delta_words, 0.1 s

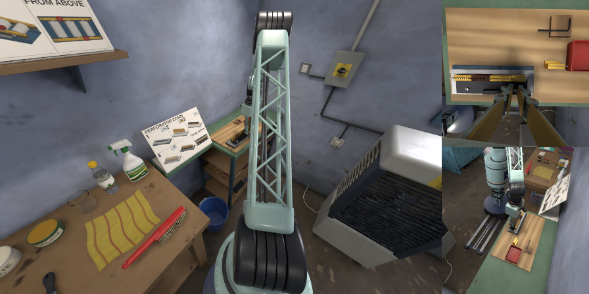R 215 684 991, 0 100 0, 74 0 67, 14. Base. Camera 1600, 0 65 76, 100 0 0

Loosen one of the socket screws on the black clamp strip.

R right 1 cw 20 B500500500
